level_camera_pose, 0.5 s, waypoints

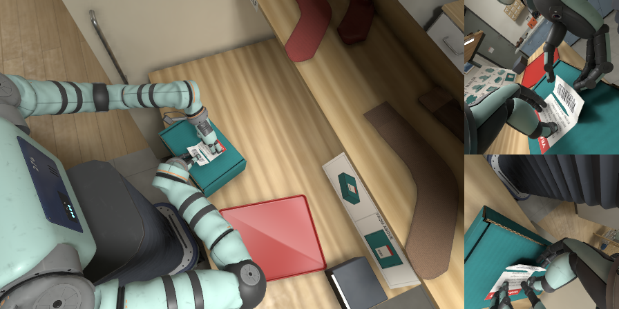R -108 797 334, 55 51 66, -77 62 17, 28, tips 12 19 105, 18 59 106, 3 59 105. L -56 817 382, 5 100 2, -66 2 75, 32, tips 15 -17 105, 18 -61 106, 3 -62 105. Base. Camera 912, 2 92 40, 100 -2 0
R473699333555551566423562517028t500500500i500500500m500500500 L486704345505600502434502575032t500500500i500500500m500500500 B500500500

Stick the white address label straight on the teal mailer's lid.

R472699333i500501500 L486706346506600502435503576034t494501500m500501500
